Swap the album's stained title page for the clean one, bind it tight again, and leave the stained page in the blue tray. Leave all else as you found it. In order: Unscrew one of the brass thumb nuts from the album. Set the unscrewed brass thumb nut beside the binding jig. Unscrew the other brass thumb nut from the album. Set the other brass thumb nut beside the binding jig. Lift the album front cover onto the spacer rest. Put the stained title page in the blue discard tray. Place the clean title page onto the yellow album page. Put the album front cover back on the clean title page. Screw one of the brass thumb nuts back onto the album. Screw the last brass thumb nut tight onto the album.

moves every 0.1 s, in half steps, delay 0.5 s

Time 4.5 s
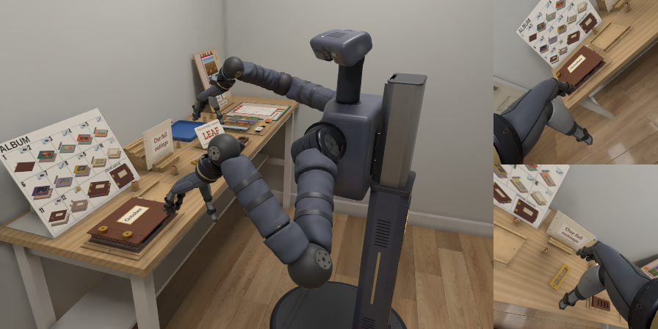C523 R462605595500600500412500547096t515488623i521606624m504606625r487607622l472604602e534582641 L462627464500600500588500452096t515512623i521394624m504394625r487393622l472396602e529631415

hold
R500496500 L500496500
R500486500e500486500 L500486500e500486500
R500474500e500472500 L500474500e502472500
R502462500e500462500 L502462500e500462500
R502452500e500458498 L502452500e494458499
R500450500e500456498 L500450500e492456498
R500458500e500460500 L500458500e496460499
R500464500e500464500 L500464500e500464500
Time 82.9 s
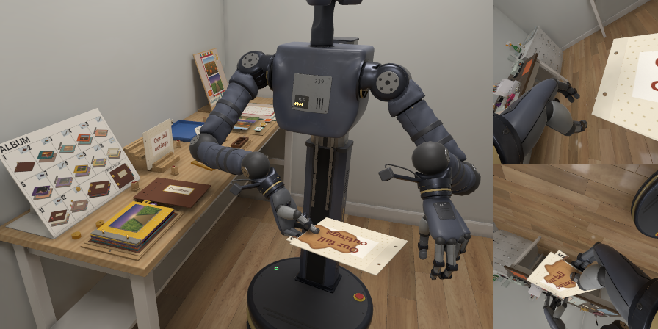C523 R530626447569502428499600501000t514543623i523553625m505553626r490543556l478542551e466612558 L586629418500600501501499600049t515485625i523421626m506421625r490460566l479461560e641616489

B455503446
R501502496 L501502496 B461503454
B469502463
B477502472
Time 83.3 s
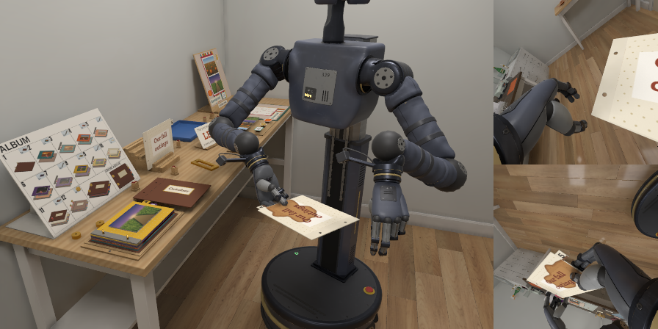C523 R518626479550502414499600501000t514543623i523553625m505553626r490543556l478542551e480612602 L565629438500600501525499597049t515485625i523421626m506421625r490460566l479461560e635616495

L500502498 B485502483
R499502496500498498500 L501502496 B493501492
R501500496
hold
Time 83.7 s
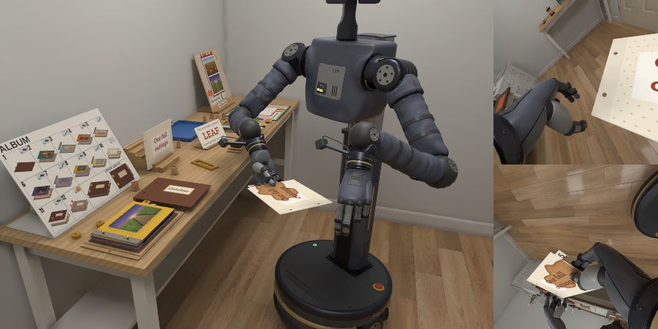C523 R514626504536502407499600501000t514543623i523553625m505553626r490543556l478542551e496612628 L554629455500600501540499592049t515485625i523421626m506421625r490460566l479461560e633616499

Rt507533481i495481491m500481489
hold
L502498502
Rt506534481i494485493m500481489
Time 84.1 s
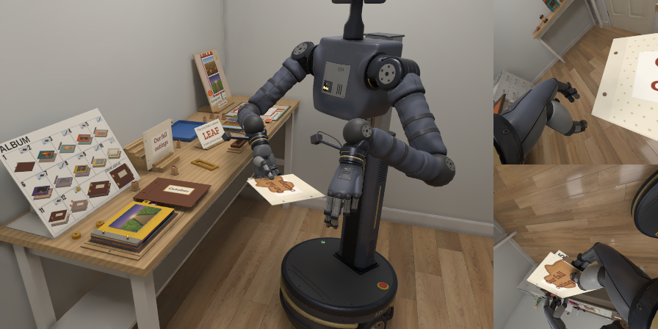C523 R515626510532501405500600501000t514543623i523553625m505553626r490543556l478542551e500612633 L553629460500600501544499590049t515485625i523421626m506421625r490460566l479461560e633616501

hold
hold
Ri494483492
R500498502 B500500500
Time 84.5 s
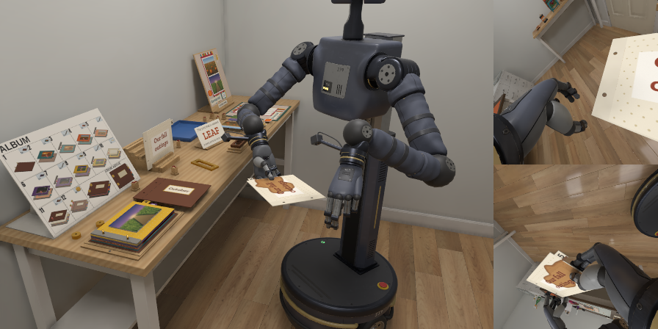C523 R514626510532501405500600501000t514542623i526552625m505553626r490543556l478542551e500612633 L552629460500600501544499590049t515485625i523421626m506421625r490460566l479461560e633616500

R492496517
R484492537502502500500i493488495m499480488
R472488563
R463482584502504500500t507535480i493487494m499480487
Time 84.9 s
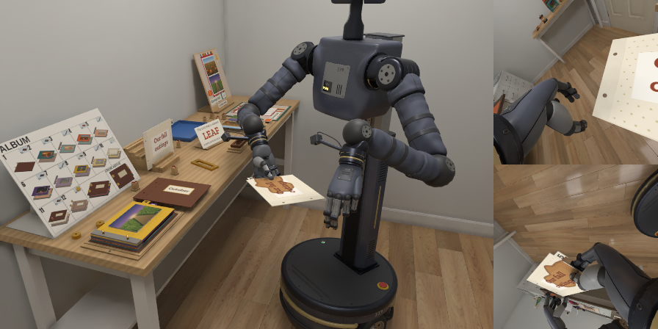C523 R514626510532502405500600502000t514542623i525553625m505553626r490543556l478542551e500612633 L552629460500600501544499590049t515485625i523421626m506421625r490460566l479461560e633616500

R457482593504504501500t507534481i494482491e477484589
R457480595504504501500i494480490e479478589
R457480595504504501500e484476591
R457482593504504501500i494482491m499481489e490474592
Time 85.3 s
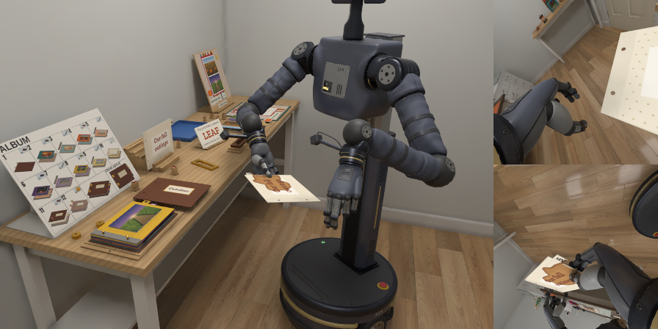C523 R511625515531503405499600503000t514542623i526552625m506553626r490543556l478542551e497612641 L552629460500600501544499590049t515485625i523421626m506421625r490460566l479461560e633616500

R457480593502504500500
R457480595502504500500
R457480595504504501500
R457480595504504501500
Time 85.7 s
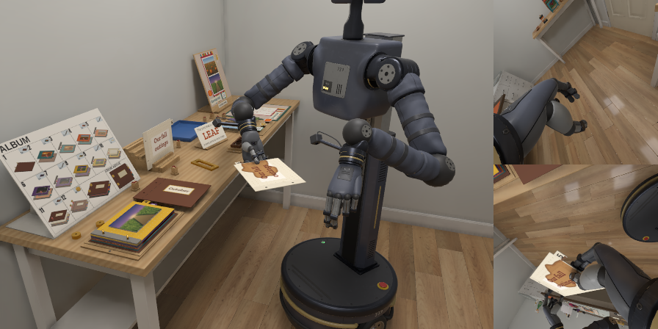C523 R502621536528506404499600506000t515542624i525552626m506553625r490543556l478542551e493608661 L552629460500600501544499590049t515485625i523421626m506421625r490460566l479461560e633616500

R457482593504504501500
R457482593
R457482593504502501500
R457480593503504503500
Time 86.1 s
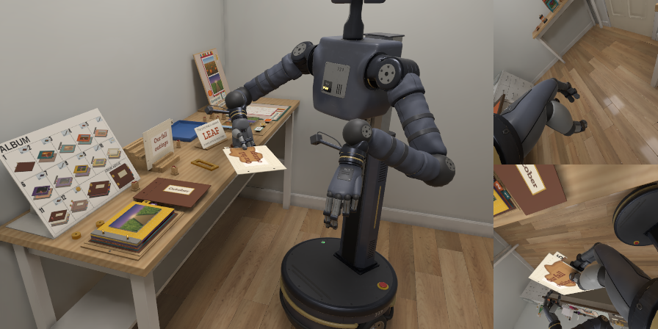C523 R492617557525508403498600508000t515542624i525552625m506553625r490543556l478542551e493600681 L552629460500600501544499590049t515485625i523421626m506421625r490460566l479461560e633616500

R457480593503504503500
R457480595504504501500
R457482595504504501500
R457482595504504501500
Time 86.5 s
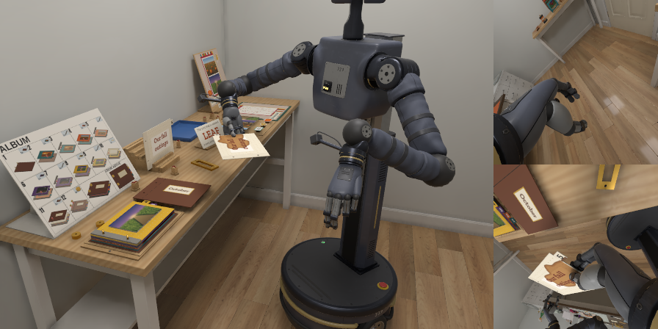C523 R483613578522511403498599511000t515542624i525552625m506553625r490543556l478542551e498590699 L552629460500600501544499590049t515485625i523421626m506421625r490460566l479461560e633616500

R457482593504504501500
R457480593502504500500
R457480593502504500500
R457480595504504501500
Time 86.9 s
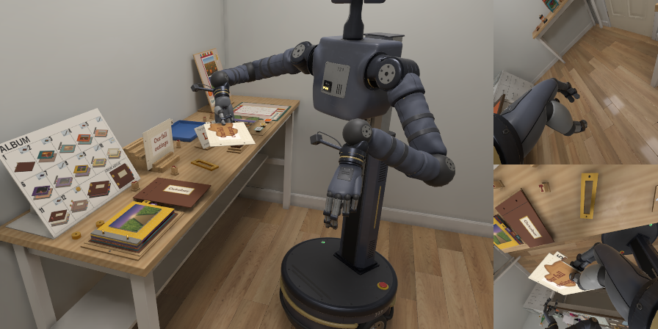C523 R473608599518515403497599515000t515542624i525552625m506553625r490543556l478542551e505577714 L552629460500600501544499590049t515485625i523421626m506421625r490460566l479461560e633616500

R457482595504504501500
R457482595504504501500e524460513
R457482593504504501500
R457482593504504501500
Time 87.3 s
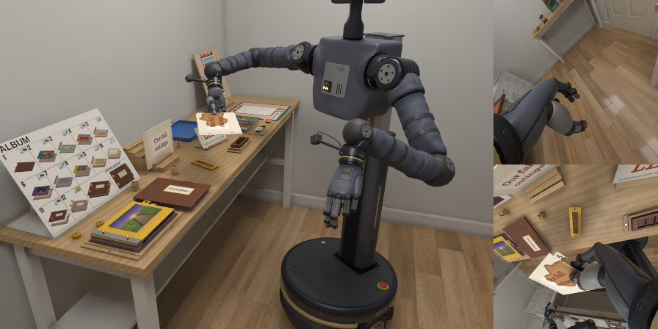C523 R464604619515517403497598517000t515542624i525552625m506553625r490543556l478542551e512561722 L552629460500600501544499590049t515485625i523421626m506421625r490460566l479461560e633616500

R457480593504506501500
R457478593505506503500
R460470590509508504500
R463458584512514503500
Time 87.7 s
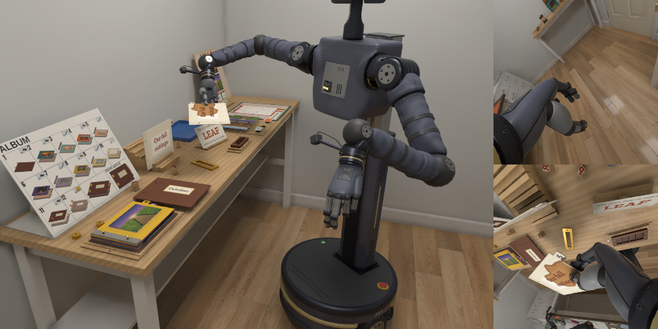C523 R454600641512520403497598520000t515542624i525552625m506553625r490543556l478542551e517551725 L552629460500600501544499590049t515485625i523421626m506421625r490460566l479461560e633616500

R464458580516518503500
R467468577519520506500
R467500575519522506500
R464530574519520506500
